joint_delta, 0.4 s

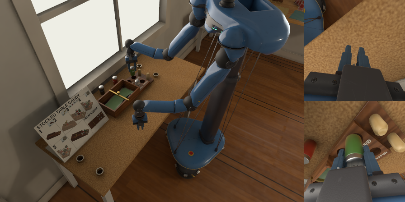R joints 29 23 79 12 -109 60, 506 -406 871, -2 23 -97, -100 -6 0, 41. L joints -6 17 82 0 -99 96, 538 169 833, 0 0 -100, 100 0 0, 17. Torso joints 717. Base. Camera 647 1031 2050, -14 -66 -74, -98 20 1

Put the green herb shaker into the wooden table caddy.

R491479514502507507490 L500500501500500500500 B500500500
